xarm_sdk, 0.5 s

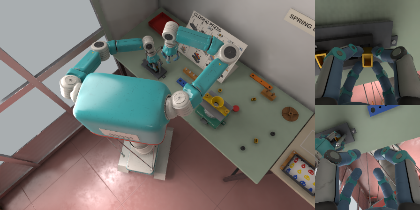R 363 -170 289, 0 0 -100, -99 14 0, 33, tips 0 -24 124, 23 0 123, 0 23 123, -23 0 123. L 444 -56 53, -14 -20 -97, 16 -97 18, 22, tips 0 18 123, 18 0 123, 0 -18 123, -18 0 123. Base. Camera -332 -288 1258, 38 13 -92, 19 -98 -6
right.set_servo_cartesian([363.0, -169.6, 289.2, -179.8, 0.2, -98.0])
right.set_gripper_position(222)
right.move_thumb(0.0, -23.5, 123.5)
right.move_index(23.0, 0.0, 122.9)
right.move_middle(0.0, 22.8, 123.2)
right.move_ring(-22.8, 0.0, 122.9)
left.set_servo_cartesian([444.0, -55.7, 53.3, 169.4, 9.9, 7.7])
left.set_gripper_position(150)
left.move_thumb(0.0, 18.0, 122.9)
left.move_index(17.9, 0.0, 123.0)
left.move_middle(0.0, -17.6, 122.7)
left.move_ring(-18.1, 0.0, 123.0)
base.move(0.0, 0.0, 0.0)

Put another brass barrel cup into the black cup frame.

right.set_servo_cartesian([362.9, -169.3, 289.3, -179.7, 0.2, -98.0])
right.set_gripper_position(223)
right.move_thumb(0.0, -23.0, 123.0)
right.move_index(22.6, 0.0, 122.9)
right.move_middle(0.0, 23.0, 123.3)
right.move_ring(-22.4, 0.0, 122.9)
left.set_servo_cartesian([445.1, -54.6, 47.7, 168.9, 10.1, 9.0])
left.set_gripper_position(50)
left.move_thumb(0.0, 12.6, 120.7)
left.move_index(9.4, 0.0, 119.5)
left.move_middle(0.0, -9.9, 119.1)
left.move_ring(-9.4, 0.0, 119.3)
